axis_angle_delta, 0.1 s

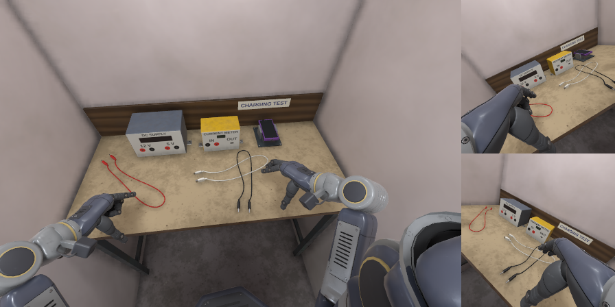R 382 -205 159, 16 34 -93, 96 17 23, 96, tips 15 -12 123, 21 106 124, 4 106 125, -13 107 122, -28 104 102. L 381 206 159, 16 -34 -93, -96 17 -22, 72, tips 15 12 123, 15 -106 124, 6 -44 75, -10 -40 66, -21 -39 60. Base. Camera 109 -15 672, 63 -14 -76, -21 -98 0

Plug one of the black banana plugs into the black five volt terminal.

right position: 0.0 0.0 0.0; rotation: 0.86 -0.49 0.17 0.1
left position: -0.1 0.0 0.0; rotation: 0.81 -0.57 0.16 0.1; gripper: 7.2; thumb: 0.0 0.0 0.0; index: 0.0 0.0 0.0; middle: 0.0 0.0 0.0; ring: 0.0 0.0 0.0; little: 0.1 0.0 0.0
base: 2.5 0.5 -5.7
